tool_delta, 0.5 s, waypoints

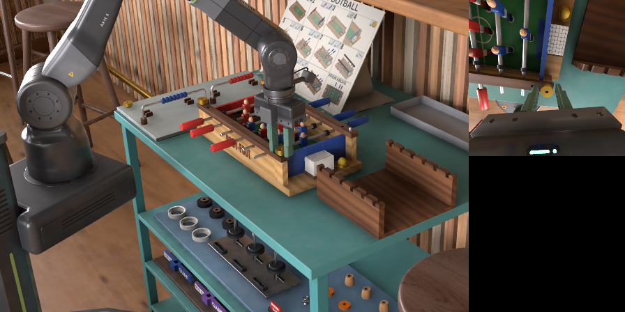R 51 787 1538, 0 100 1, 70 1 -72, 33. Base. Camera 897, -3 46 89, 100 7 0

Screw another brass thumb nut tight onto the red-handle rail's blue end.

R500500500500500478467 B500500500
